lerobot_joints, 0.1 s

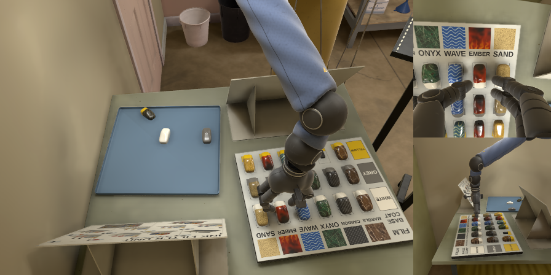R joints 96 27 -128 64 -61 17 -143, 957 -347 74, 0 -5 -100, 5 -100 5, 38, tips 0 -31 176, 15 29 178, -15 30 178. Torso joints 864. Base. Camera 1343 -517 886, -61 -4 -79, 2 100 -6
{"j1.pos": 96.3, "j2.pos": 27.1, "j3.pos": -128.0, "j4.pos": 64.2, "j5.pos": -61.5, "j6.pos": 17.3, "j7.pos": -142.8, "grip.pos": 25, "thumb_x.pos": 0.0, "thumb_y.pos": -31.5, "thumb_z.pos": 176.2, "index_x.pos": 15.2, "index_y.pos": 29.2, "index_z.pos": 177.7, "middle_x.pos": -15.2, "middle_y.pos": 29.5, "middle_z.pos": 177.8, "t1.pos": 863.7, "forward.pos": 0.0, "left.pos": 0.0, "turn_left.pos": 0.0}

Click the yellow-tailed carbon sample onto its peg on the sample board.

{"j1.pos": 96.5, "j2.pos": 31.2, "j3.pos": -126.0, "j4.pos": 68.2, "j5.pos": -63.2, "j6.pos": 14.8, "j7.pos": -133.9, "grip.pos": 26, "thumb_x.pos": 0.0, "thumb_y.pos": -32.1, "thumb_z.pos": 176.1, "index_x.pos": 15.2, "index_y.pos": 29.9, "index_z.pos": 177.7, "middle_x.pos": -15.2, "middle_y.pos": 30.2, "middle_z.pos": 177.8, "t1.pos": 863.5, "forward.pos": 0.0, "left.pos": 0.1, "turn_left.pos": 0.0}
